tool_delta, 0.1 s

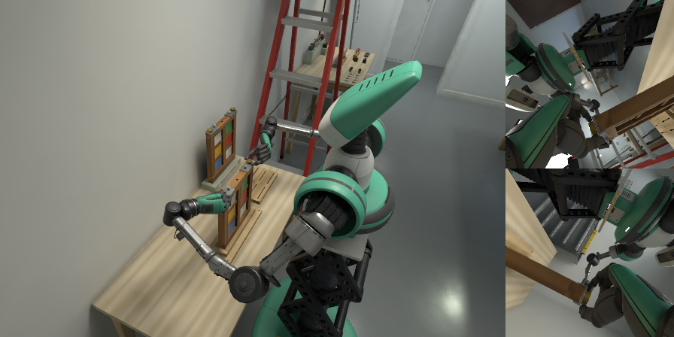R 34 825 1093, -78 24 -58, 60 0 -80, 17, tips 15 25 124, 15 69 126, 6 44 63, -10 42 56, -22 41 51. L -70 825 869, 23 24 94, -97 0 24, 15, tips 15 -28 124, 15 -71 126, 7 -45 64, -10 -42 57, -22 -42 51. Base. Camera 1158, 3 62 78, 100 -5 0

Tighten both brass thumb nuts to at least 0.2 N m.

R500500500500500500503t500497500i500502499m500500506r500499505l500498505 L500500500500500500505t500505500i500501500m500500506r500501506l501502504 B500500500
